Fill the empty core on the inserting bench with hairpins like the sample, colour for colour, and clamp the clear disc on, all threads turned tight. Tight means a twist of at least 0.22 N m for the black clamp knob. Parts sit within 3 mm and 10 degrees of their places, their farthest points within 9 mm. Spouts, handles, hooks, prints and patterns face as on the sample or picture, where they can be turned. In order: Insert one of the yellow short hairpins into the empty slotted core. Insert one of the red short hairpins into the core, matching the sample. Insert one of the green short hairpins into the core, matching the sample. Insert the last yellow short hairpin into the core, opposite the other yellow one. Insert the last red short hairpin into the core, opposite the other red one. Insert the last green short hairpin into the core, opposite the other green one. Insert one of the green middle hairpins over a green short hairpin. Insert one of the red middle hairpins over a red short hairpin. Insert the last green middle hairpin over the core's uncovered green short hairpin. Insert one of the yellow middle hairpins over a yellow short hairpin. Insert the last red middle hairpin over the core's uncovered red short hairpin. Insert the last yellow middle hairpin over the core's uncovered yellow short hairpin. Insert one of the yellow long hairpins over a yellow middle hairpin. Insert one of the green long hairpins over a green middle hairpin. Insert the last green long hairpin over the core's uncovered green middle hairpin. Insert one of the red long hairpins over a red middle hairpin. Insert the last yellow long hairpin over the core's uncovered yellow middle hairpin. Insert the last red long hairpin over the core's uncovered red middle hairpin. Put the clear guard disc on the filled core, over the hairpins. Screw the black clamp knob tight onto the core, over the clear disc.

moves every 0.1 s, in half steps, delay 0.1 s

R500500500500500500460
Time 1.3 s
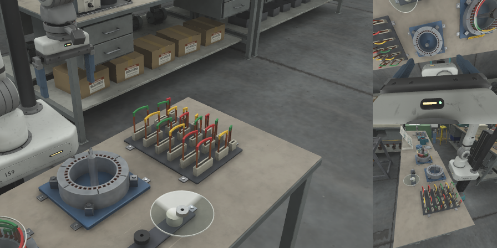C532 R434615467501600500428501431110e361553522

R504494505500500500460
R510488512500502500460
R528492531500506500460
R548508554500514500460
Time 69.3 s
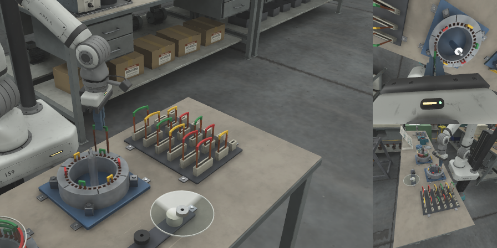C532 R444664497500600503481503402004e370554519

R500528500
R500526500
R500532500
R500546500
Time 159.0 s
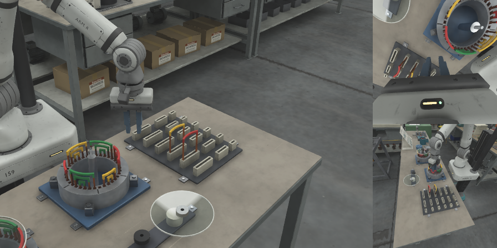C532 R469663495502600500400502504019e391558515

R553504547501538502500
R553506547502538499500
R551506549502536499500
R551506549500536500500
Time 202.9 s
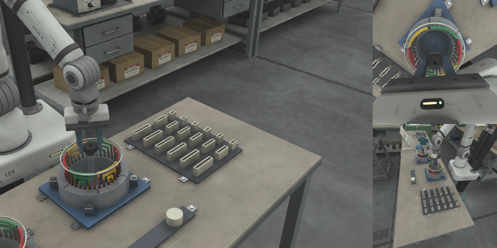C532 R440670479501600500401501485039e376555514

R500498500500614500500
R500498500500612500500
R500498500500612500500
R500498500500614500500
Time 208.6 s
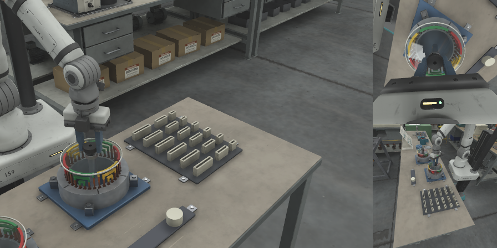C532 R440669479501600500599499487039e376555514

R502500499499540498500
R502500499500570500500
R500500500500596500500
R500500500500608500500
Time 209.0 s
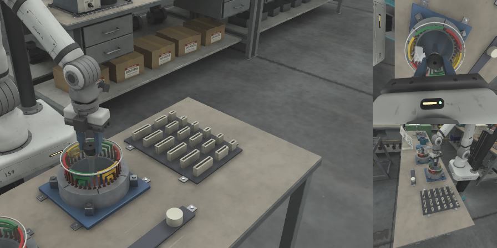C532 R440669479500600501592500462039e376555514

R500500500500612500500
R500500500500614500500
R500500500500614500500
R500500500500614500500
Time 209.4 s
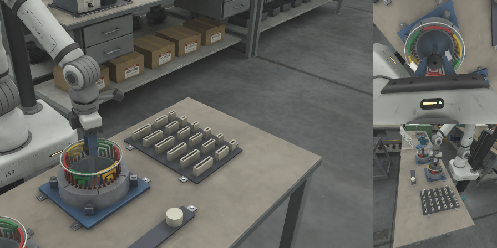C532 R440669479501600500548500412039e376555514

R500500500500614500500
R500500500500614500500
R500500500500614500500
R500500500500614500500
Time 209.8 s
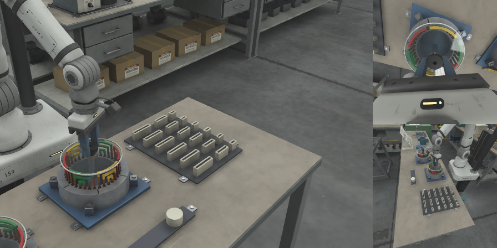C532 R440669479501600500460500408039e375555514

R500500500500614500500
R500500500500614500500
R500500500500614500500
R500498500500614500500
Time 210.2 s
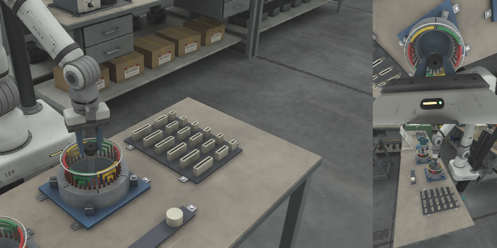C532 R440669479501600500406501466039e376555514

R501498502500614500500
R501498502500614500500
R501498502500612500500
R501498502500614500500
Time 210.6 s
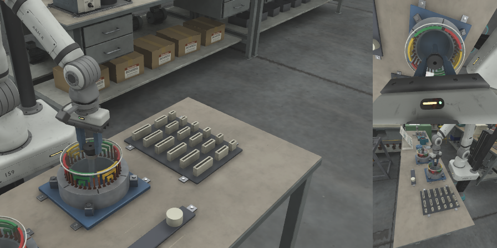C532 R440669479500600500410500544039e376555514

R501498502500614500500
R501498502500614500500
R501498502500614500500
R503498500500604500500
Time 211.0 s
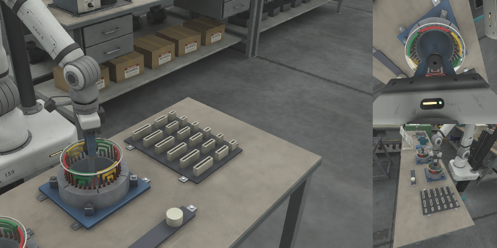C532 R440669479500600500470500595039e376555514

R503498500500586500500
R502498499500560500500
hold
R502498499500508500500
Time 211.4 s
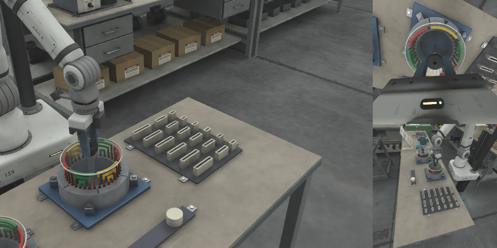C532 R440670479500600500530500595039e376555514

hold
hold
R502498499499500498510
hold
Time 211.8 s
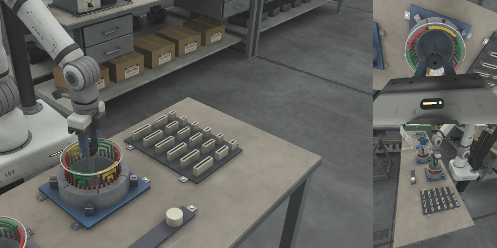C532 R440670479500600501534499594039e376555514

hold
hold
hold
hold
R500500500500484500500
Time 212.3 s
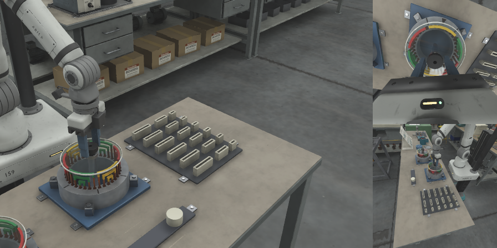C532 R440669479501600500534500594049e375555514

R500500500500458500500
R498500501500430500500
R498500501500406500500
R500500500500392500500
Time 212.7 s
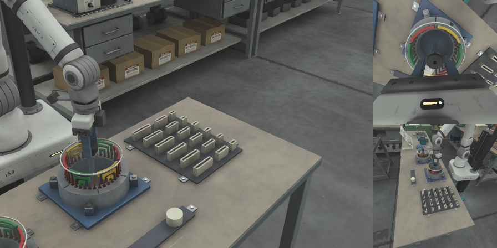C532 R440669479501600500499500600049e375555514

R500500500500388500500
R500500500500388500500
R500498500500386500500
R500498500500386500500
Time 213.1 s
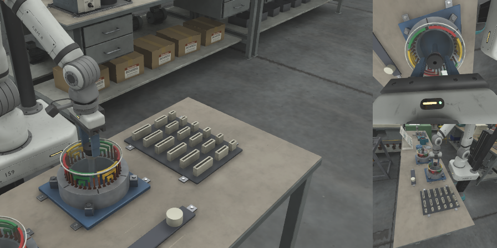C532 R440669479501600500428501570049e375555514

R500500500500386500500
R500500500500388500500
R500500500498386501500
R500500500498386501500
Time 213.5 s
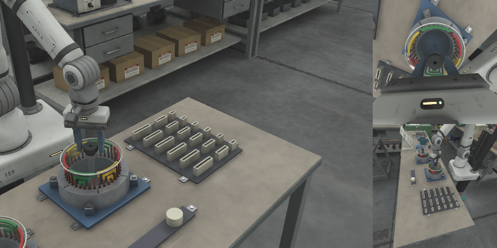C532 R440669479501600500400501496049e375555514

R500500500500386500500
R500500500500388500500
R500500500500388500500
R500500500500386500500
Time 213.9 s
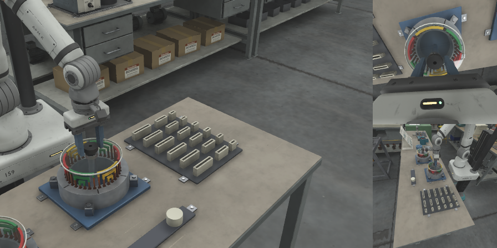C532 R440669479501600500433500425049e375555514

R500500500500386500500
R500498500500386500500
R500498500500386500500
R500500500500386500500
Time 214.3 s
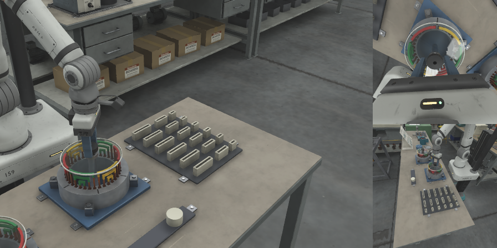C532 R440669479501600500508500400049e375555514

R500500500500386500500
R500500500498388501500
R500500500500388500500
R500500500500396500500
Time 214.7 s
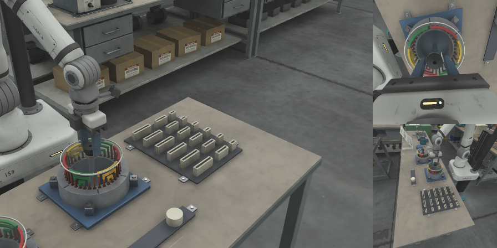C532 R440669479501600500577500437049e376555514

R500500500500412500500
R500500500500440500500
R500500500500472500500
hold
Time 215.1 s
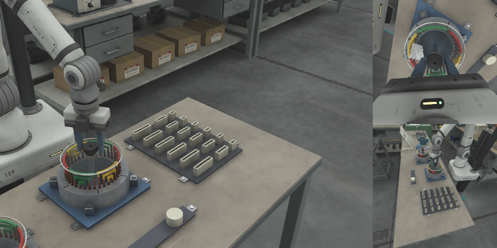C532 R440669479500600500599500486049e376555514

hold
R498498501500500500460
R500498500500500500460
R500500500500500500460
R500500500500502500460
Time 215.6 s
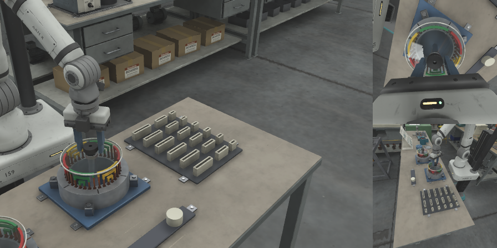C532 R440669479501600500599500487045e376555514

R500500500500500500490
R500500500500500500490
R500500500500514500490
R500500500500540500500
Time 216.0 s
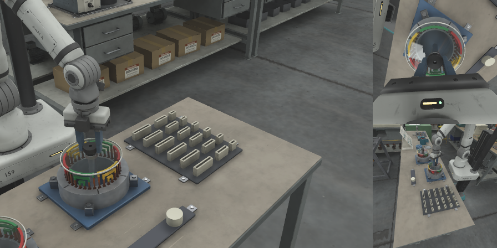C532 R440669479500600500599500487039e376555514

R500500500500570500500
R500500500500594500500
R500500500500608500500
R500500500500614500500
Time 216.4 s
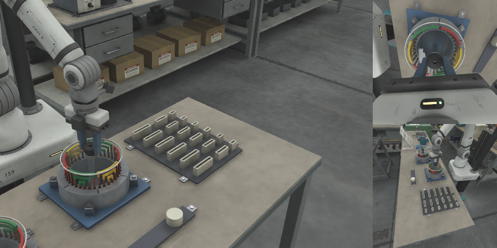C532 R440669479500600500584500446039e376555514

R500500500500614500500
R500500500500614500500
R500500500500614500500
R500500500500614500500
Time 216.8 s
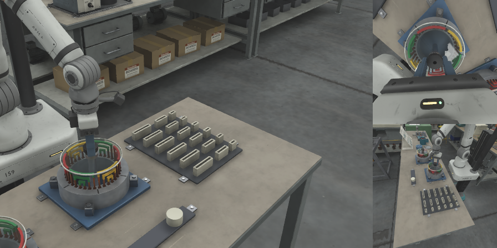C532 R440669479501600500519500402039e376555514

R500500500500614500500
R500500500500614500500
R500500500500614500500
R500500500500612500500
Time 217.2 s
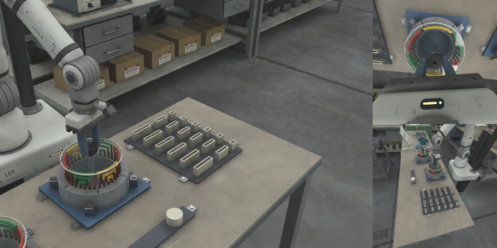C532 R440669479501600500442501419039e375555514

R500500500500612500500
R500500500500614500500
R500500500500614500500
R500500500500614500500
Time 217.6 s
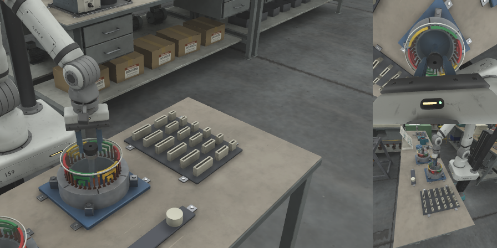C532 R440669479501600500401501485039e375555514

R500500500500614500500
R500500500500614500500
R500500500500614500500
R500500500500614500500
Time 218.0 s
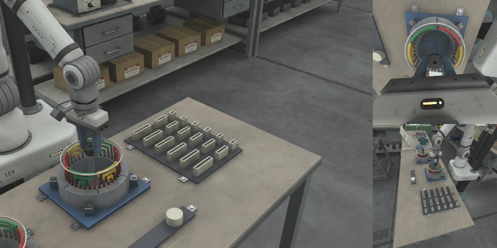C532 R440669479501600500421501561039e375555514

R500500500500614500500
R500500500500614500500
R500498500500604500500
R500498500500586500500
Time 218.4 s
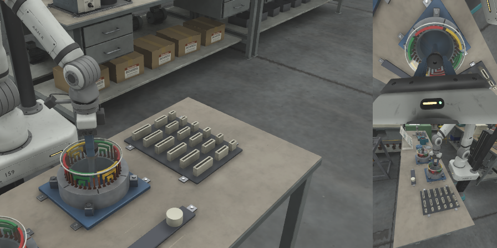C532 R440669479501600500490500599039e376555514

R500498500500560500500
hold
R500498500500508500500
hold
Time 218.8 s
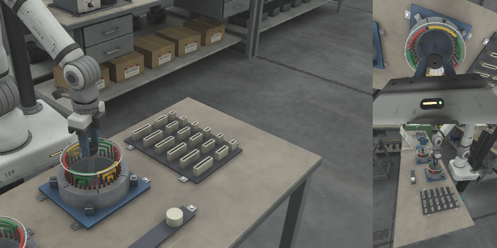C532 R440669479500600500533500594039e376555514

hold
R500498500500500500510
hold
hold
hold
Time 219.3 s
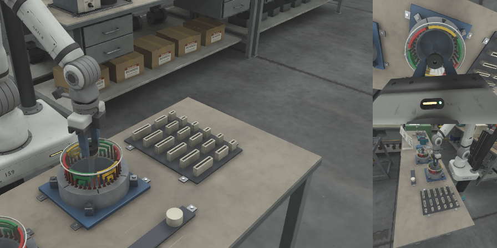C532 R440669479501600500534500594046e376555514

hold
hold
R500500500500486500500
R500500500500460500500
R500500500500430500500
